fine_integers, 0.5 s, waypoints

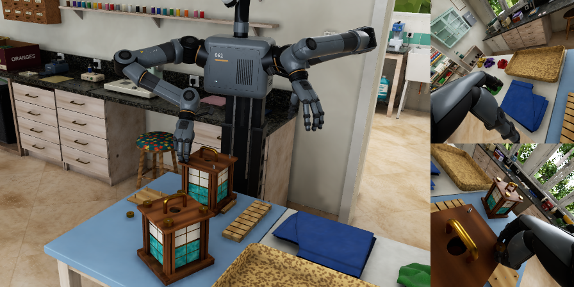R 476 -68 201, -2 -1 -100, 99 11 -2, 19, tips 17 29 123, 25 65 124, 6 64 123, -14 43 56. L 451 336 390, 0 -1 -100, -71 -70 1, 96, tips 17 13 122, 29 -106 123, 6 -107 125, -18 -107 121. Base. Camera 1789 486 824, -88 -30 -37, -33 94 3
47603,-6777,20073,-20858,-23356,288,1908,1668,2885,12301,2519,6534,12426,560,6352,12315,-1356,4278,5622,45053,33597,39015,28880,-12107,68,9600,1686,1266,12195,2906,-10598,12349,560,-10690,12459,-1799,-10702,12099,0,0,0

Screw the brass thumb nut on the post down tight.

47550,-6547,19977,-16026,-26907,48,2269,1629,2666,12311,2524,6796,12439,560,6612,12331,-1340,4236,5643,45122,33668,38967,28874,-12103,62,9600,1683,1260,12197,2905,-10594,12350,560,-10686,12460,-1800,-10705,12098,2,0,4
